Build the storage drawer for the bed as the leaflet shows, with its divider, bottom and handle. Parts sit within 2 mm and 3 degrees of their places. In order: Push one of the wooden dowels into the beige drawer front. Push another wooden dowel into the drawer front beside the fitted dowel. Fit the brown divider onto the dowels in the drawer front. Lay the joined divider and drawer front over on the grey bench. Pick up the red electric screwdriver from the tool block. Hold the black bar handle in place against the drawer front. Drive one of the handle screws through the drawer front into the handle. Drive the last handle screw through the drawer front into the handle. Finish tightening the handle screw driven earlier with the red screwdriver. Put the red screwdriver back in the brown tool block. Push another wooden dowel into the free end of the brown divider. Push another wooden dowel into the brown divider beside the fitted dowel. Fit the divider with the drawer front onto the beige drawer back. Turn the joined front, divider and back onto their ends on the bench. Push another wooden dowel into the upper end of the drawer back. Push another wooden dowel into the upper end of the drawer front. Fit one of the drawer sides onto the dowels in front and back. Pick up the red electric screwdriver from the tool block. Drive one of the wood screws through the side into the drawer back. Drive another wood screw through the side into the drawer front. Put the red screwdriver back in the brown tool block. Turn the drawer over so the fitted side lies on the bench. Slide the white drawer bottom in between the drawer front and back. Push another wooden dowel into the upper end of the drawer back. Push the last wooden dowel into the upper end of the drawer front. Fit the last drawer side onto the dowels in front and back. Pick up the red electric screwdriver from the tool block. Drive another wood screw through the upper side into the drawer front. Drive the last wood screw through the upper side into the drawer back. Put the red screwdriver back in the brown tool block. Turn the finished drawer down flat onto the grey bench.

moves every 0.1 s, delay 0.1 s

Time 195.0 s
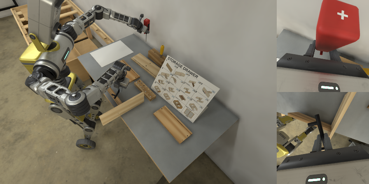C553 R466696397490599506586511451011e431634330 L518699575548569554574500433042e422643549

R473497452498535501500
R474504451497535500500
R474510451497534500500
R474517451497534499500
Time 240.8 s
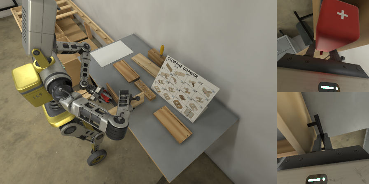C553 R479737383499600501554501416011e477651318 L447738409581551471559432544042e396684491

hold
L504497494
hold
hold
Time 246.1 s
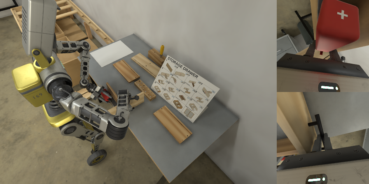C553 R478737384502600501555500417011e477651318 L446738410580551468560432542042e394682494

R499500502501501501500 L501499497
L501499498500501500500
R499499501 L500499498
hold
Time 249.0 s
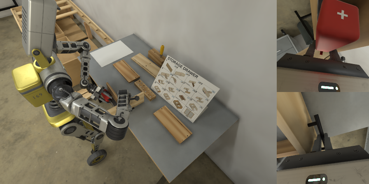C553 R478737384501600502552501414011e477651318 L447738410580551468560432542042e395682493

hold
hold
hold
hold
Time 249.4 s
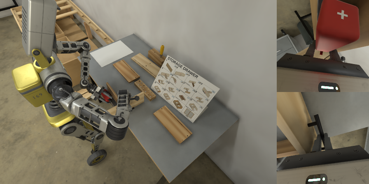C553 R478737384501600502552501414011e477651318 L447738409580551468560432542042e395682493

hold
hold
hold
hold
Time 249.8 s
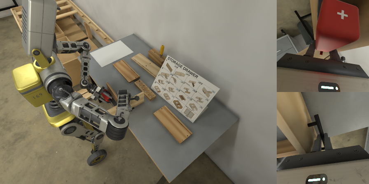C553 R478737384501600502552501414011e477651318 L447738409580551468560432542042e395682493

hold
hold
hold
R497499504501501501500
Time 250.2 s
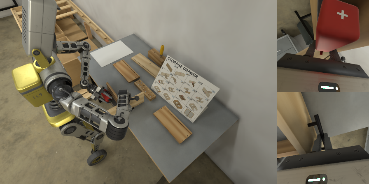C553 R478737384501600502552501414011e477651318 L447738409580551468560432542042e395682493

R498499503501499501500 L501498496
R499499502500498500500 L501498497500501500500
R500500501500498500500 L500498498
R500500500
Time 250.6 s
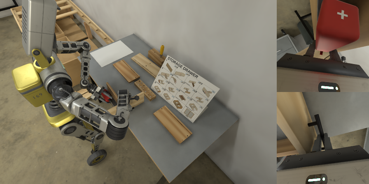C553 R478737384501600501554500416011e477651318 L447738409580551468560432542042e396682493

L499499499
hold
L499499499500500500500
hold
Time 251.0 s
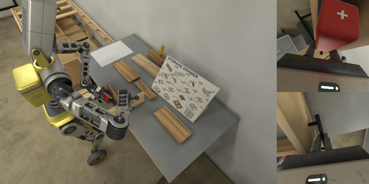C553 R478737384501600501555501416011e477651318 L447738409580551468560432542042e395682493

hold
hold
L499499501
R501500501500500499500 L497498503
L494493508
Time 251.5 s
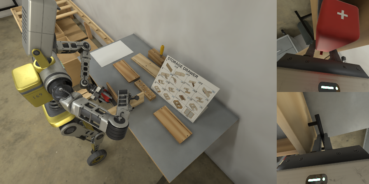C553 R478737384501600501555501416011e477651318 L447738410580551469560432542042e395682493

R501500500 L491488511
L489481511497500499500
L486475507491501497500
L482471499483502495500
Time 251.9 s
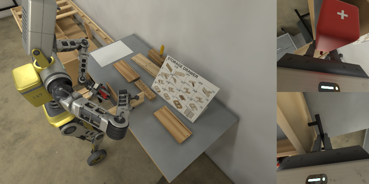C553 R478737384501600501555500416011e477651318 L442730413580547464559434546042e390678500

L479470492476502494500
L480471488470504495500
L482473488468506496500e456517511
L485475490470508497500e460515507
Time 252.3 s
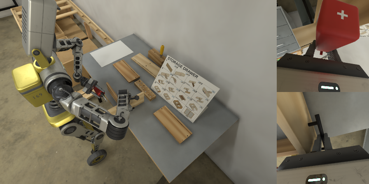C553 R478737384501600501555500416011e477651318 L434719410581526448558450564042e377683505

L487477491473509498500e466513503
L490480493476509500500e474510501
L493481494479508502500e485505500
L496481495481509503500e497499501
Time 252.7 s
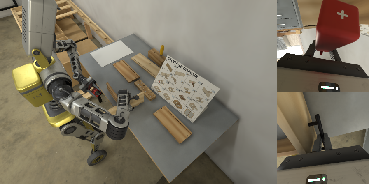C553 R478737384501600501555500416011e477651318 L429709406573500431567478571042e362689507

L498481496481510504500e508493503
L500480497481510506500e518487504
L502477497480511507500
L506474497479512510500
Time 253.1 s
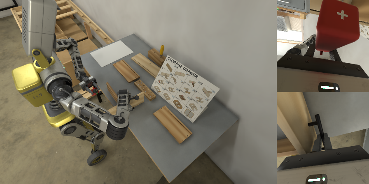C553 R478737384501600501555500416011e477651318 L429701404562485423578503563042e368684509

L510472498478514512500
L515469499478515515500
L520467500479515519500
L524466502480514522500
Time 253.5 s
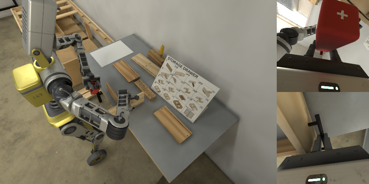C553 R478737384501600501555500416011e477651318 L435688404550472418584537539042e380673509

L528467503481513524500
L532469505482511527500
L534471506484509529500e518469495
L534475508485507530500e514470496
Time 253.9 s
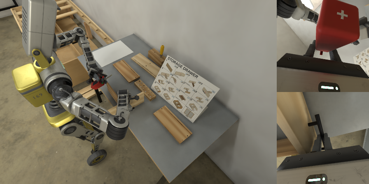C553 R478737384501600501555500416011e477651318 L448675406548469418567573511042e389660507

L534479509485506531500
L534484511486503532500
L533487512487501532500
L530491512487499532500
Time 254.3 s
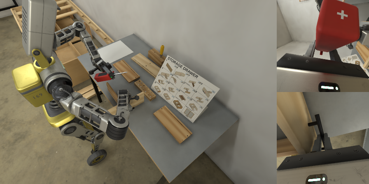C553 R478737384501600501555500416011e477651318 L462668410556476421527596491042e392651506

Re500500501 L529494513487497532500e501484499
Re500500499 L526499514488495531500e500485500
L524502514488494531500e500488499
L522506515488492531500e499488500
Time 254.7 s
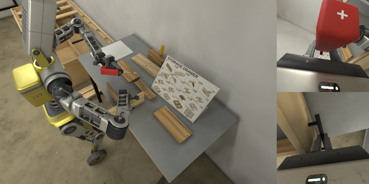C553 R478737384501600501555500416011e477652318 L474667416569491428484595473042e393645506

L520509517488490530500e500483499
L518512517488488529500e504477494
R500500500 L517516517488487529500e506470490
L515518518488485529500e507467486
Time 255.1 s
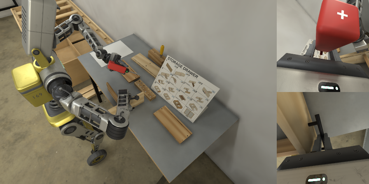C553 R478737384501600501555500416011e477651318 L482672423579512440452573452042e394636504

L513519519488484528500e508466483
L512521520488482527500
L511523521489481526500
L509526521489480525500
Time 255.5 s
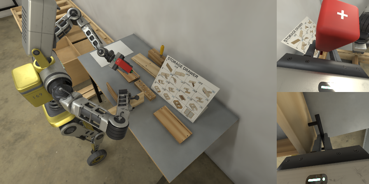C553 R478737384501600501555500416011e477651318 L487681431583536457444541428042e398623496

L508526521489478524500
L508528522490477523500
L508531523491477522500
L508532522492478520500
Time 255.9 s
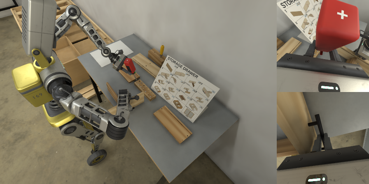C553 R478737384501600501555500416011e477651318 L491694440578559476463512408042e403614483

L507531520493480516500
L506526514495486510500e514503475
L504522508498493505500
L502514504
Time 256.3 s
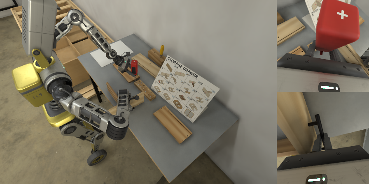C553 R478737384501600501555500416011e477651318 L494706447570570487482500402042e410615472

L501508501500499500500
L501503500
hold
hold
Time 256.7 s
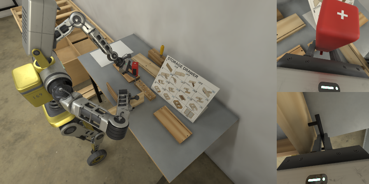C553 R478737384501600501555500416011e477651318 L495708447570570488483500402042e411617473

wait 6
L501499501
L504500502
L509502503
L512503504
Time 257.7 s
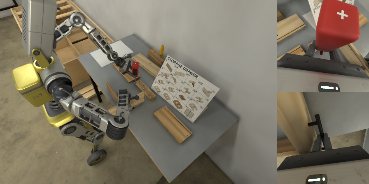C553 R478737384501600501555500416011e477651318 L496709447570570488483500402042e411618472

L512502504499500500500
L510503503
L506503502
L503504501e502506502
